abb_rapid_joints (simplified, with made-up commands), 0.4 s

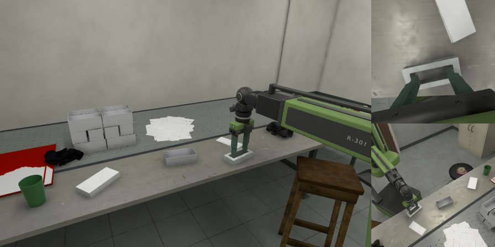R joints 21 88 0 -90 -6, 618 -215 46, 0 0 -100, -25 -97 0, 63. Torso joints 501. Camera 228 643 560, 59 -71 -39, -77 -64 0
MoveAbsJ [20.7,88.4,-0.2,-90.2,-6.2], v10, fine, tool0;
g_MoveTo 63.4;
Set_torso [500.9];

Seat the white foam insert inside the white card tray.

Set_torso [477.0];
